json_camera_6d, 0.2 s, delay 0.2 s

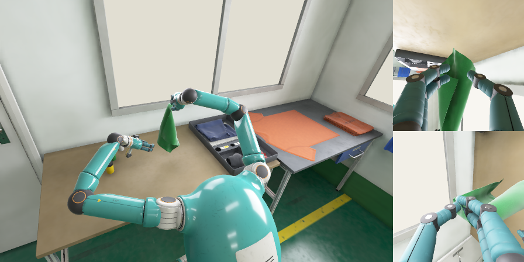R -139 -152 1183, -45 5 89, 22 97 5, 0, tips 0 -1 144, 12 3 146, -12 3 148. L -273 79 1185, 46 15 87, -78 -40 48, 32, tips 0 25 146, 12 -24 147, -12 -24 147. Base. Camera 1727, 8 -83 -55
{"right": {"position": [-0.139, -0.152, 1.183], "rotation": [0.865, -0.216, 0.453, 0.217, 0.975, 0.050], "gripper": 0.000, "thumb": [0.000, -0.001, 0.144], "index": [0.012, 0.003, 0.146], "middle": [-0.012, 0.003, 0.148]}, "left": {"position": [-0.273, 0.079, 1.185], "rotation": [-0.421, 0.905, 0.063, -0.780, -0.397, 0.483], "gripper": 0.032, "thumb": [0.000, 0.025, 0.146], "index": [0.012, -0.024, 0.147], "middle": [-0.012, -0.024, 0.147]}, "base": [0.000, 0.000, 0.000]}

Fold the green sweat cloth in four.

{"right": {"position": [-0.138, -0.152, 1.183], "rotation": [0.865, -0.217, 0.452, 0.218, 0.975, 0.051], "gripper": 0.000, "thumb": [0.000, 0.019, 0.131], "index": [0.012, -0.014, 0.137], "middle": [-0.012, -0.018, 0.135]}, "left": {"position": [-0.276, 0.073, 1.188], "rotation": [-0.440, 0.895, 0.075, -0.752, -0.414, 0.513], "gripper": 0.031, "thumb": [0.000, 0.024, 0.146], "index": [0.012, -0.022, 0.146], "middle": [-0.012, -0.023, 0.147]}, "base": [0.000, 0.000, 0.000]}
